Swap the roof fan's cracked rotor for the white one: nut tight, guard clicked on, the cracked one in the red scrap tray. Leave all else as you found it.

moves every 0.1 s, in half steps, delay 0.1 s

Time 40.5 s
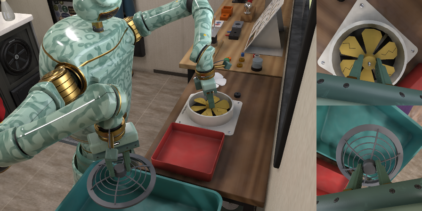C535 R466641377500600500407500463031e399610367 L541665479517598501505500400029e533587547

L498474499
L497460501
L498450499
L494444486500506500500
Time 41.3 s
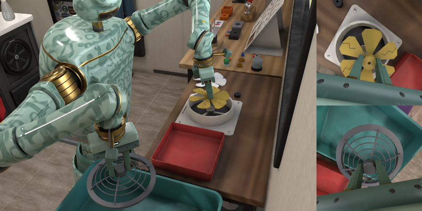C535 R466641377500600500407500463031e399610367 L537650472517598499496500400029e529580543

L457502410498534499500
L457504410498534499500
L457504410498534499500
L457504410498534499500
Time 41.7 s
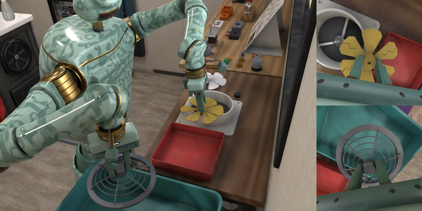C535 R466641377500600500407500463031e399610367 L529651453517599496472500404029e525584526

L457504410498534499500
L458510413498532499500
L462516419498530499500
L473524442498522499500
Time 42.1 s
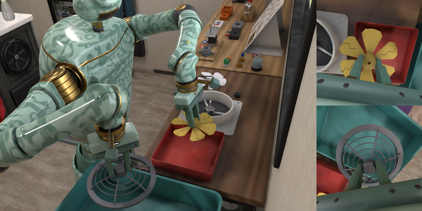C535 R466641377500600500407500463031e399610367 L520652434515599492450500414029e518590510

L486528469498512499500
L495520488
hold
hold
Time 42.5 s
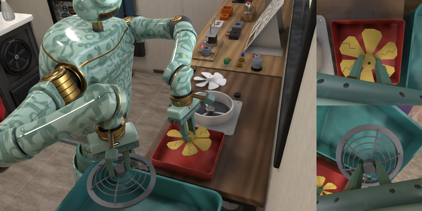C535 R466641377500600500407500463031e399610367 L516657425514598490441500420029e514596502

hold
L501512498
L502526496
L502540496
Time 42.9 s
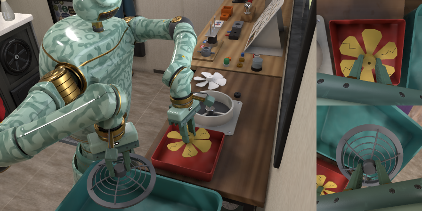C535 R466641377500600500407500463031e399610367 L516659425514598490441500420029e514597502

L503546499
L500542500
L499532502
L499520502
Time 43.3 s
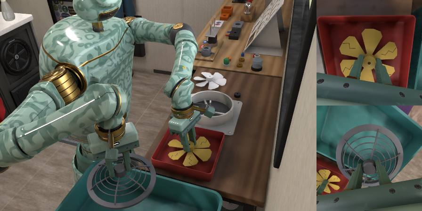C535 R466641377500600500407500463031e399610367 L517668424514598490441500420029e515603501

L500512500
hold
hold
L499500502500500500521
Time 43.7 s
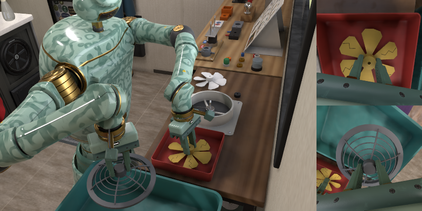C535 R466641377500600500407500463031e399610367 L517671424514598490441500420029e515604501

hold
hold
hold
L499496502
L499478502
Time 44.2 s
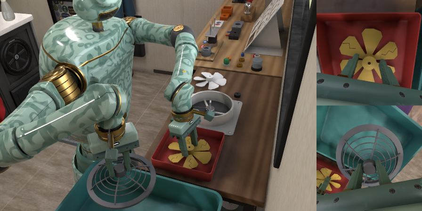C535 R466641377500600500407500463031e399610367 L517671424514598490441500420050e515604501

L499454502
L502430510e498452513
L506418525501498503500
L512432553503494504500
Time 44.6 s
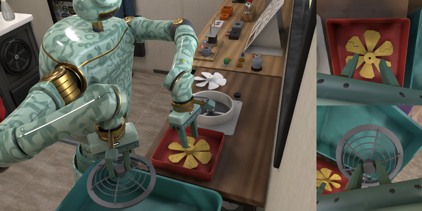C535 R466641376500600500407500463031e399610367 L517660426514598490441500419050e515599502

L520456577503492504500
L526478593503490504500
L527492600503490504500
L525500604505490504500
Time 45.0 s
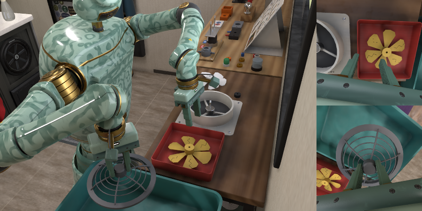C535 R466641377500600500407500463031e399610367 L521651442512599491446499416050e522589515

L527502604505488504500
L528500603504488506500
L528500603504488506500
L527500604505490504500
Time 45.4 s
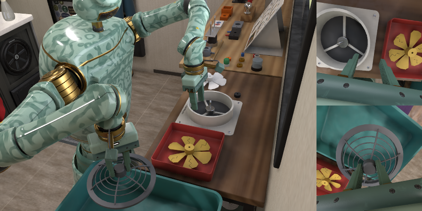C535 R466641377500600500407500463031e399610367 L527651464510599494453499412050e530586535

L527500604505490504500
L525502604505488504500
L525502604504488506500
L528500603504488506500
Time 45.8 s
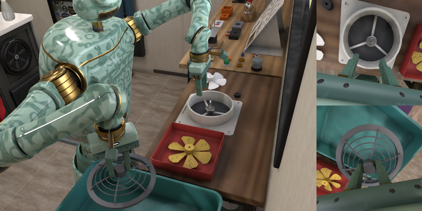C535 R466641377500600500407500463031e399610367 L533652486507600496460499408050e532585556

L528502603503488504500
L527504604503490504500
L527506604503490504500
L528510603503488504500
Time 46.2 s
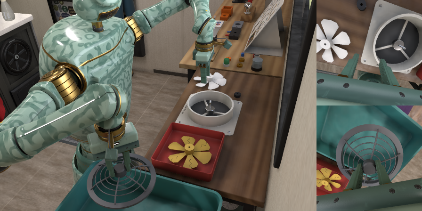C535 R466641377500600500407500463031e399610367 L539652507504600498467499406050e530588577

L528514603505488504500
L526516602503490504500
L526518597503490504500
L520516581503492504500
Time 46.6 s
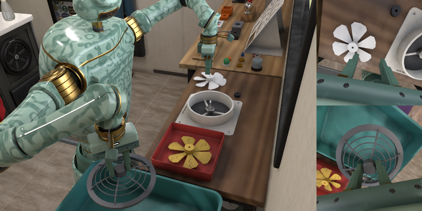C535 R466641377500600500407500463031e399610367 L544655528501600499475499403050e524594596

L516512559503494504500
L506506532502496501500
L501502512
hold
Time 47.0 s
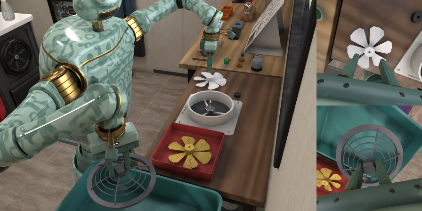C535 R466641377500600500407500463031e399610367 L547657539500600500479500402050e519599605

hold
L500512500
L500526500
L502540501
